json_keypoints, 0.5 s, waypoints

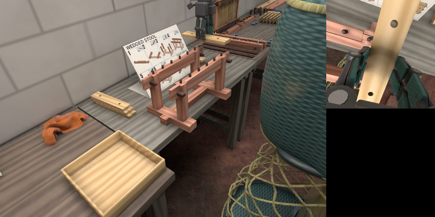R 554 -205 1094, 1 -1 -100, -9 -100 1, 52. Base. Camera 37 747 1438, 54 -61 -59, -79 -60 -10
{"arm": {"points": [553.2, -203.7, 1213.7, 557.5, -169.5, 1093.3, 551.3, -240.8, 1094.1]}, "base": [0.0, 0.0, 0.000]}

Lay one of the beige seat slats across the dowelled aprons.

{"arm": {"points": [515.6, -164.8, 1179.7, 518.3, -133.6, 1059.8, 513.0, -195.0, 1059.6]}, "base": [0.4, 0.0, 0.000]}
